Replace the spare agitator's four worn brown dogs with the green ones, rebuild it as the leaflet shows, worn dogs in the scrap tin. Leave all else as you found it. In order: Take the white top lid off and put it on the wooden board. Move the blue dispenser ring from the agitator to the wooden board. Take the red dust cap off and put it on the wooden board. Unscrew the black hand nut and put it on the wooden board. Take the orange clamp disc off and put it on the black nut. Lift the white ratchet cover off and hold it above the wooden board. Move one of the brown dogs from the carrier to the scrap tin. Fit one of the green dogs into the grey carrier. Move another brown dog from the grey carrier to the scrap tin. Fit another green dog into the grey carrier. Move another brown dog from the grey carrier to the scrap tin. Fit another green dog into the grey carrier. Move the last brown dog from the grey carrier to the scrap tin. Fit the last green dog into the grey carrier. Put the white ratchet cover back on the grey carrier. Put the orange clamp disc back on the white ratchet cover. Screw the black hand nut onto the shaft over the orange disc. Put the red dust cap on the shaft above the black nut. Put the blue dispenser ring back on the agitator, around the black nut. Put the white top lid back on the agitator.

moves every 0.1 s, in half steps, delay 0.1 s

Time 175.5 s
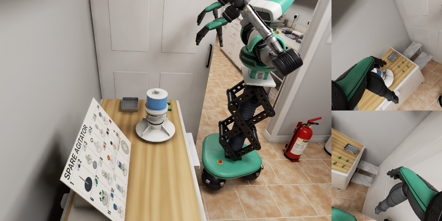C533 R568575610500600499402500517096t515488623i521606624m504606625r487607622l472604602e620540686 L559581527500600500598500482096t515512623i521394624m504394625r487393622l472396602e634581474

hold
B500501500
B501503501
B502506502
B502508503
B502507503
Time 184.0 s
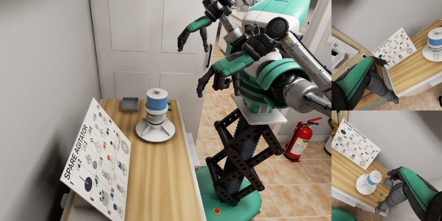C533 R532575480500600499400500491087t515488623i518605624m504574619r487580621l473591608e563540567 L546581397500600500600500509096t515512623i524395624m506394625r490460566l479461562e632581367

Ri498500500m502480467r502475452l504460454 Ll500500498
Rl502487464
Rm500498493
Rm500500495r500500498
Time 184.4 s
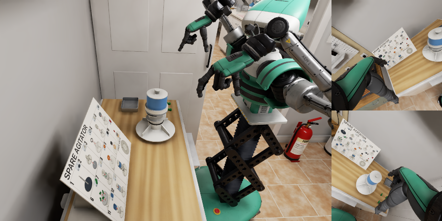C533 R532575480500600499400500491071t515488623i516605624m506543578r490540568l478539564e563540567 L546581397500600500600500509096t515512623i524395624m506394625r490460566l478461560e632581367

Rl501500498 Le493512496
Le479522494
Rl500500498 Le473524494
Rl500500498 Le477518495
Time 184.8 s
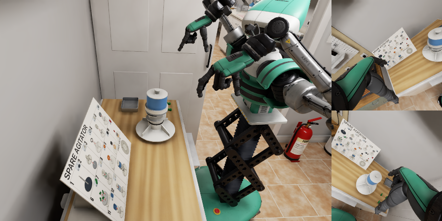C533 R532575480500600499400500491072t515488623i516605624m506543574r490540567l479539562e563540567 L546581397500600500600500509096t515512623i524395624m506394625r490460566l478461559e629584366

Le483514495
Rl500500498
Le494506497
hold
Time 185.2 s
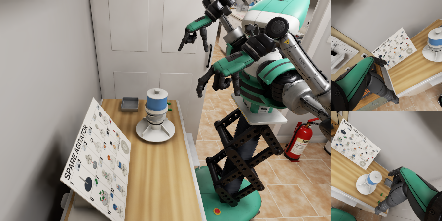C533 R532575480500600499400500491072t515488623i516605624m506543574r490540567l478539560e563540567 L546581397500600500600500509096t515512623i524395624m506394625r490460566l478461559e627586366

Le494506497
L500500500
hold
Le497504497
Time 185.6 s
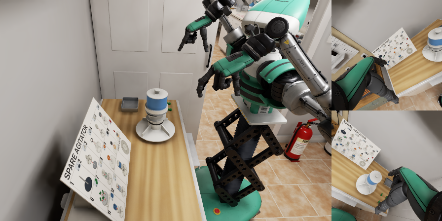C533 R532575480500600499400500491072t515488623i516605624m506543574r490540567l478539559e563541567 L546581397500600500600500509096t515512623i524395624m506394625r490460566l478461559e626587366

Rt500501500i500499500 Lt500499500i500503501m500501500
R499500518t500506502i499494502 L493506513t500494501i500510501m500507500
R496498545t500511501i499489501 L481512532t500489501i500515501m500512500e476500499
R491500577t500515501i500485501e505506535 L465522558t500486501i500512500m500512500e459494500
